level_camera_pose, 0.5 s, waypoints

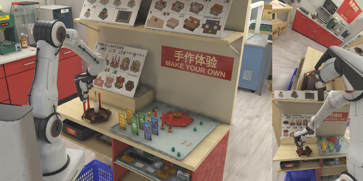R -305 699 1511, -3 100 4, -60 -5 80, 0, tips 22 53 176, 23 79 178, 9 64 89, -14 61 79, -31 59 73. Base. Camera 831, 0 39 92, 100 0 0
R424675628497600504440495580000t500500500i500500500m500500500r500500500l500500500 B500500500

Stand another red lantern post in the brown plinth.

R424676628r500500499l501500501
